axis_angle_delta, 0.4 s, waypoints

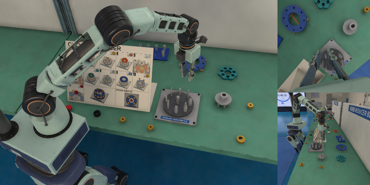R 535 -348 132, 7 -3 -100, -33 -94 0, 25. Base. Camera -341 -643 1024, 57 37 -74, 47 -88 -8

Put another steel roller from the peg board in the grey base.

position: 12.4 10.4 -1.4; rotation: -0.25 -0.96 0.11 1.8; gripper: 2.8
